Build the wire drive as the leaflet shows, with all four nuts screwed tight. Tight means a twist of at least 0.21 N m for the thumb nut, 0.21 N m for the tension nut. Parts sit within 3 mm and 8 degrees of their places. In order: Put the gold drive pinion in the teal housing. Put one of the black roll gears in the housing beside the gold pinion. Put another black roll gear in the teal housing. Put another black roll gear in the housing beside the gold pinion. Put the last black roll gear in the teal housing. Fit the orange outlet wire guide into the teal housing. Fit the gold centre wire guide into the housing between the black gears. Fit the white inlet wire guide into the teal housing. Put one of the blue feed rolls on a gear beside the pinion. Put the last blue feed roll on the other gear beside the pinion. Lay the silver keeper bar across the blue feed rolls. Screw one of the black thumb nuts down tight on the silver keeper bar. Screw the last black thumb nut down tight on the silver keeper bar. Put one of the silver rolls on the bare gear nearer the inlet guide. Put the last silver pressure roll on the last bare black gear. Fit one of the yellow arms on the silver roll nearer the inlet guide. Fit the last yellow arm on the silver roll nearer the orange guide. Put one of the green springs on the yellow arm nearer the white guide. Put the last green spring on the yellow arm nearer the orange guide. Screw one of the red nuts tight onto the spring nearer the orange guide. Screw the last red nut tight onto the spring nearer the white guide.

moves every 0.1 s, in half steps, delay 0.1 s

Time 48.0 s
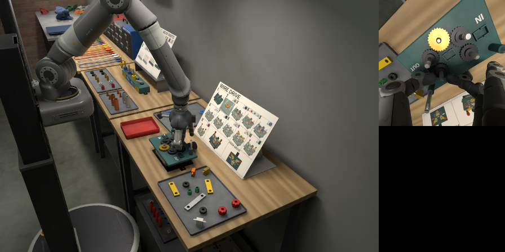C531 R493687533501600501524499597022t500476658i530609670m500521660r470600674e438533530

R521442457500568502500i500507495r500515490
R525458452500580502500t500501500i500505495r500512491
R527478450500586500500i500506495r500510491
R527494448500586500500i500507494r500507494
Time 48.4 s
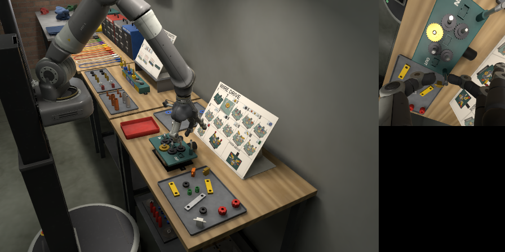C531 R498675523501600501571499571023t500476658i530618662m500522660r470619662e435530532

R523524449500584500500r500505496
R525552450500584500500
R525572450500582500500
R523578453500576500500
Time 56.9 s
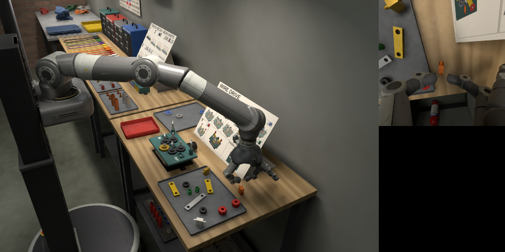C531 R555696480501600501597499526019t500478658i530624657m500520661r470625657e466596511

R497488508468500492500
R495496514463500490500
R493514510462500492500
R496516504474500494500
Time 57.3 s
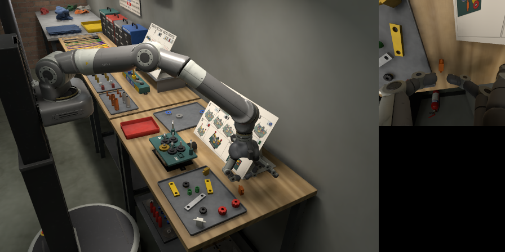C531 R554695481507598480597499526019t500478658i530624657m500520661r470625657e466583526

hold
hold
hold
hold
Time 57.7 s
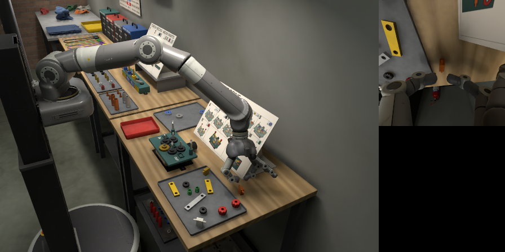C531 R554697481508596472597499526019t500478658i530624657m500520661r470625657e466582529

hold
R500518500
R500536502
R500540502
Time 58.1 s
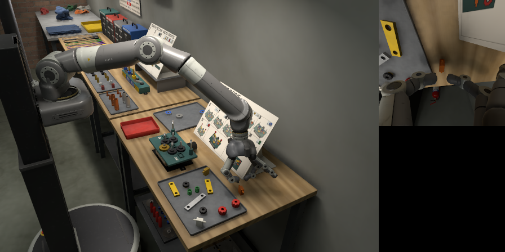C531 R554700481508596472597499526019t500478658i530624657m500520661r470625657e467585528

R502530500
R500516500
hold
hold
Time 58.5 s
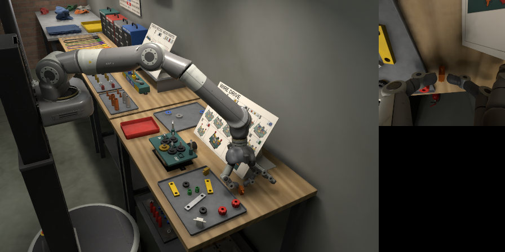C531 R554705481508596472597499526019t500478658i530624657m500520661r470625657e468589528

hold
Rt500504500m500495500
Rt500505500m500494500
hold
Rt500504500m500494500
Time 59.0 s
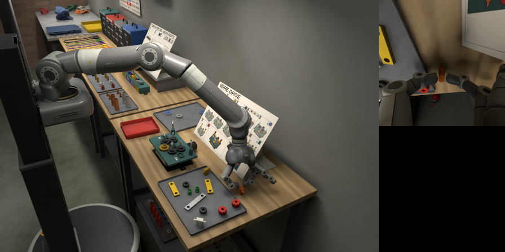C531 R554705481508596472597499526012t500481658i530624657m500516661r470625657e468588528

Rt500503500m500494500
Rt500503500m500494500
Rt500501498m500496497r500499501
Rt500502497i500498502m500496496r500495504
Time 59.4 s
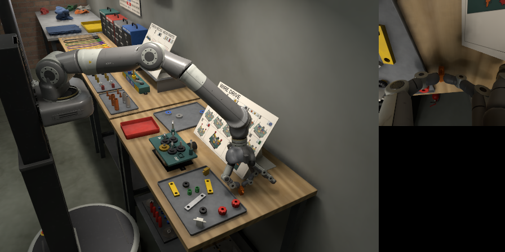C531 R554705481508596472597499526006t500483659i530624657m500512662r470625657e468588528

Rt500505497i500496503m500493496r500493506
R500498500i500494505r500492506
R500494500t500506498i500493506m500492497r500492506
R500492500i500492506r500492506
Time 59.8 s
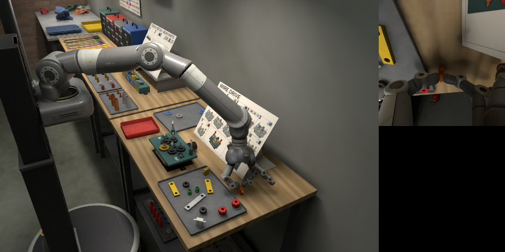C531 R554705481508596472597499526006t500483658i530619661m500513661r470617663e468588528

R500488500i500492506r500492505
R496470500t500505497i500492506r500492505
R486450497i500492505r500492505e489450511
R458438493500498500500m500491495r500492505e479418515
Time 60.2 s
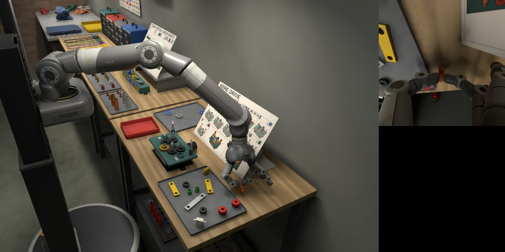C531 R553700481509596472597499526006t500483659i530611668m500513661r470608669e466582529

R429438489500496500500i500497502m500492495r500492505e467396512
R408444492500494500500i500496502m500491495r500492504
R398456497500492502500t500506496m500490494
R391468509500492502500t500507496i500497501m500488494r500496502
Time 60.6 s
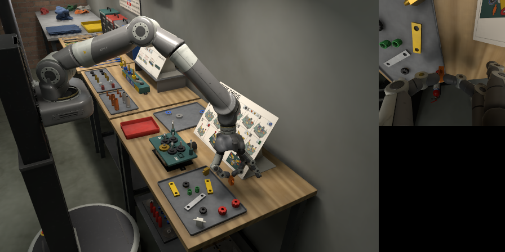C531 R537687480511595472595498530006t500483659i530604672m500513661r470598675e457558532

R386474523500492502500t500508495i500497501m500487492
R389476541500490502500t500509495i500496502m500485492r500498501
R398476557500490502500i500495502m500485491
R411476574500492504500i500495502
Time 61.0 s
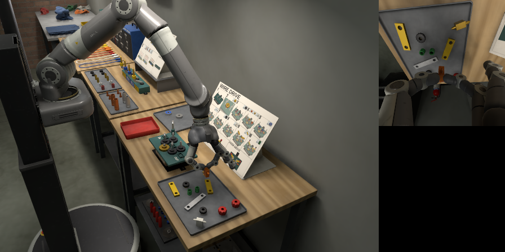C531 R513681486513595473593498537006t500483659i530599674m500512661r470595676e444540537

R424476587500492504500t500510494
R439478600500490502500i500498501
R451484607500492502500
R465502604500492502500
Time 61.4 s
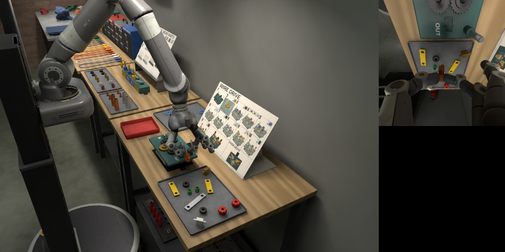C531 R497676506515595474590498544006t500483659i530595676m500512661r470595676e432530550

R476528595500494502500
R488544563500496502500t500508495m500487493
R496550528m500488493
R500536504m500487493
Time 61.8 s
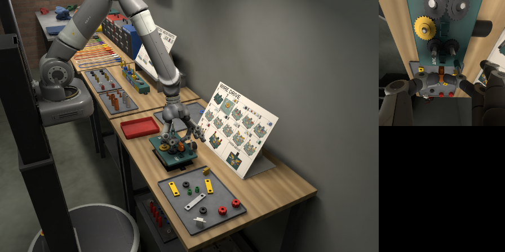C531 R492683523515595474588499547006t500483659i530595676m500512661r470595676e434534560

Rm500488493
R500500500502500500500m500487493
Rt500505497i500499500m500491495r500499500
Rm500492496
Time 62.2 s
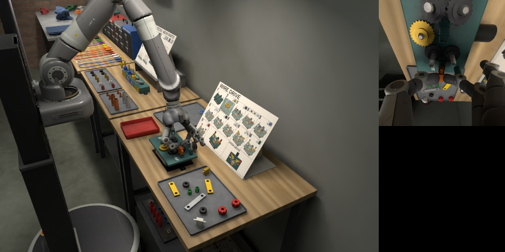C531 R492686523515596475588499547006t500483659i530594676m500512661r470594676e435535559

R500504502
R500508502i500501500r500501500
R500510502
R500512500
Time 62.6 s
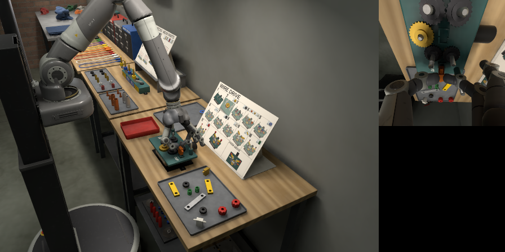C531 R492687523515596475588499547006t500483659i530594676m500512661r470594676e436536559

R500512500
R500510500
R500506500
hold
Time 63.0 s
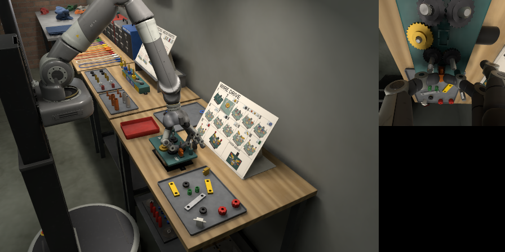C531 R492690524515596475588499547006t500483659i530595676m500512661r470595677e438537560

hold
Rm500493496
R500498500t500502499m500497498
Rt500499500m500501500
R500494500t500498500m500502500
R500476500t500496500m500503500
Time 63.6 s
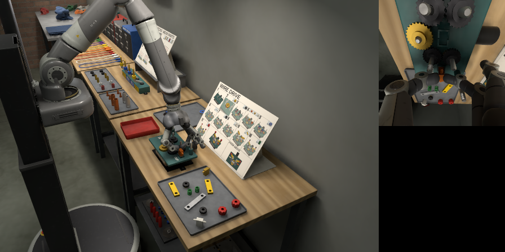C531 R492689524515596475588499547006t500483659i530595676m500513661r470595677e438537560

R502452498500504500500t500493500i500510495m500508500r500510495
R511426493502518502500t500496499i500517491m500507499r500517491
R525416486508534503500i500517490m500504499r500519489
R548444473514558505500i500516489r500516489
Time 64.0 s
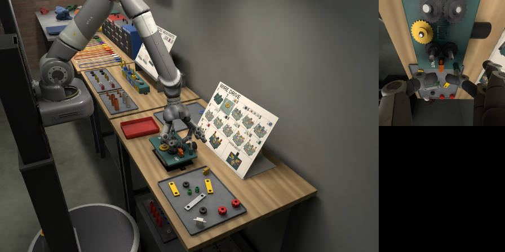C531 R493679523513596475591499542018t500478658i530603672m500519661r470603673e432531558

R563484460518580505500i500514490r500512491e551536479
R569510456520588501500i500511491r500510492
R567516458520588497500
R563520456520588493500i500503497r500503497
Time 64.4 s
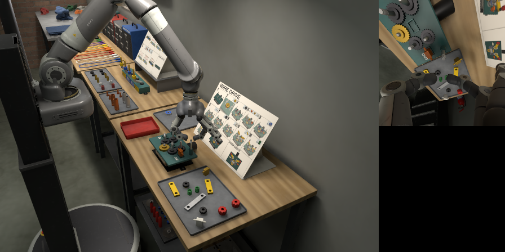C531 R507674515498599485598499480019t500478658i530622659m500520660r470622659e443539551

R561532460519584489500
R548564469515566491500i500501499r500501499
R531590480509544493500r500504496
R515586489504520494500
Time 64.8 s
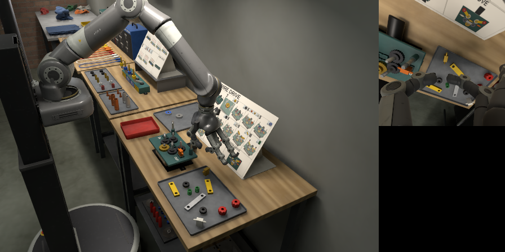C531 R519684507498600499572500431019t500478658i530624657m500520660r470622660e454554544

R504564496r500504496
R498534500498500496500
R498510502
hold
